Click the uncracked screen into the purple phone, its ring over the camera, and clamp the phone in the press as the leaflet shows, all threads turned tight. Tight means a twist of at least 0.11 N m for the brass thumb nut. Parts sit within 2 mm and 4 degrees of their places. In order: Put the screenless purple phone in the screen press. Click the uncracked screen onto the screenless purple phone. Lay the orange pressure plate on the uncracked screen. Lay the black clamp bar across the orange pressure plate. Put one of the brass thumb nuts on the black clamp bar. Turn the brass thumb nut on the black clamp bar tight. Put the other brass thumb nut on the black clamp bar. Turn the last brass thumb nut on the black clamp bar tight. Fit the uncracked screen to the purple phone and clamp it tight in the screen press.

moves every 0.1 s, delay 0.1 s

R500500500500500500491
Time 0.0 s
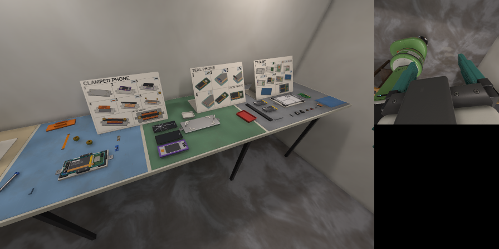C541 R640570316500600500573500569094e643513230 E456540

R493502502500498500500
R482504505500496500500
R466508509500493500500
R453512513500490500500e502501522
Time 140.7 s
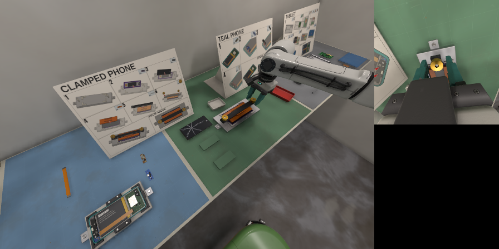C555 R581618369500600500554500416042e624550295 E465555

hold
R500488499500499500500
R498478497500496500506
R487479490500482500500
R474489482500466500500e502489501
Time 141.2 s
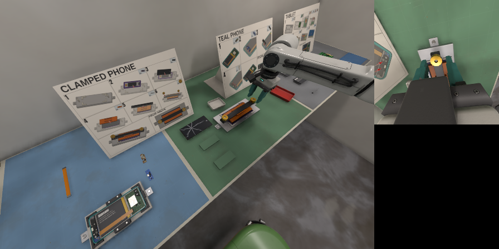C555 R579612368500600500562500422044e625547295 E465555

R467496478500457500500e500491503
R466498477500456500500e499492504
R466500476499455500500
R467499476499455500500
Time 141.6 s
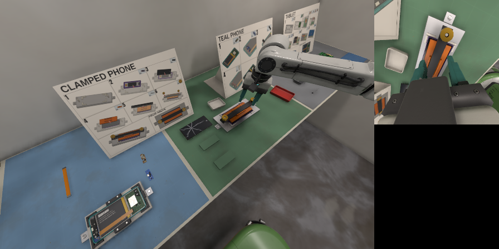C555 R566611358501600501597500474048e625544296 E465555

R466500476500455500500
R466500476500455500500e494492509
R466500476500455500500
R467501476499456500500
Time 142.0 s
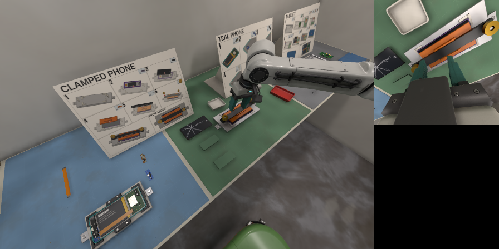C555 R553611350501600501595499531048e623543299 E465555

R470506479499461500500
R476512483500468500500
R486516490500481501500
R495517496500493501460e496506502
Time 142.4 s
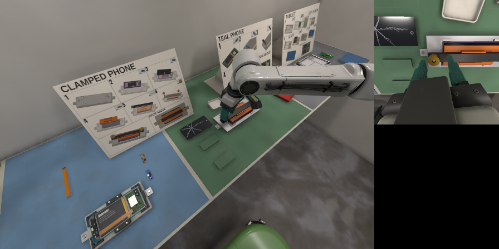C555 R542614342500600501567499574048e618542303 E465555

R500511500500499500460e498503501
R500504500500501500460
hold
hold
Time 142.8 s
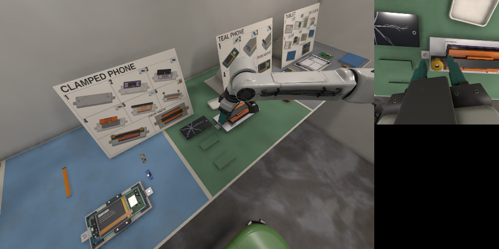C555 R541618341500600500565500576041e617544304 E465555

R500499500500500500460
hold
hold
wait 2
R500499500500519500500
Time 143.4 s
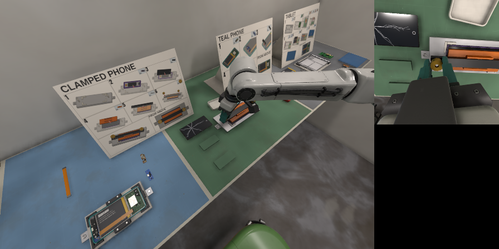C555 R541618342500600500566500576027e617544304 E465555

R500500500500535500500
R500500500500529500500
hold
R500500500500503500500
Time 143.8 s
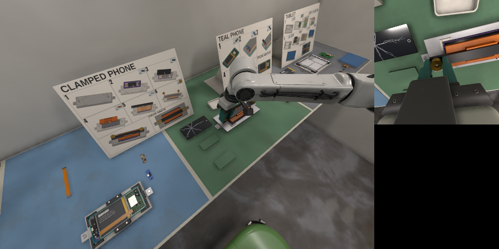C555 R541618342500600500586500551027e617548303 E465555

hold
hold
R500500500500501500515
hold
hold
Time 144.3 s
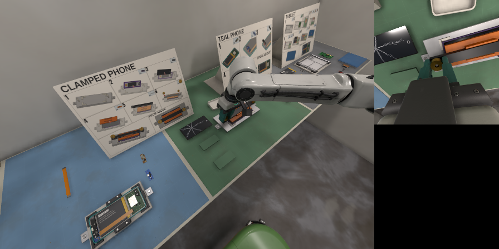C555 R541618342500600500587500549030e617548303 E465555

hold
hold
hold
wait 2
R500490500
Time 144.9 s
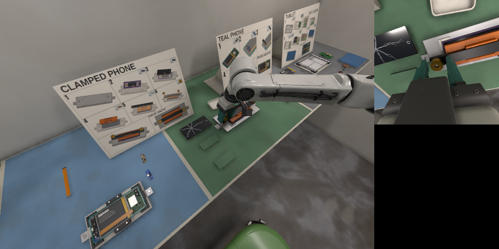C555 R541618342500600500587500549042e617549303 E465555

R501479499500500500538
R504466494e507477499
R508460488
R513459482
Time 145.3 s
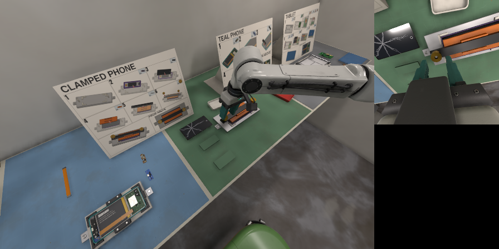C555 R543606339500600501587500548042e620541302 E465555

R515464479
R514474481
R509484487
R505493493
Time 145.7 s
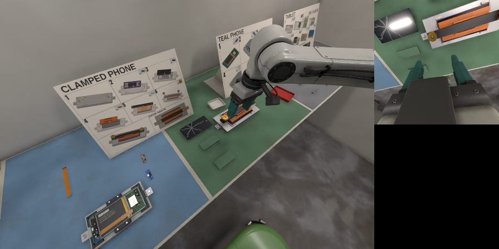C555 R548595332500600501587500549070e626535297 E465555

hold
hold
hold
hold
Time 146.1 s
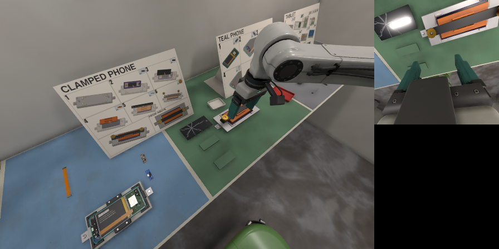C555 R548594331500600500587500548080e627534295 E465555

hold
hold
hold
R500499500
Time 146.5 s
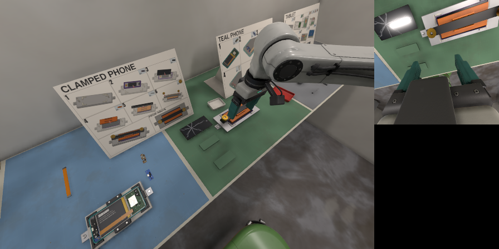C555 R548594331500600500587500549080e627534295 E465555

hold
hold
hold
hold
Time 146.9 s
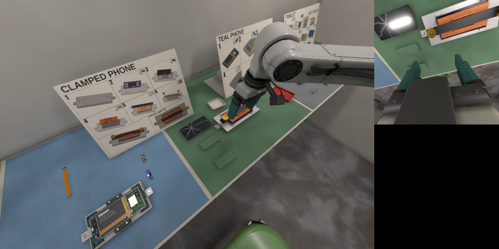C555 R548594331500600500587500549080e627534295 E465555

done
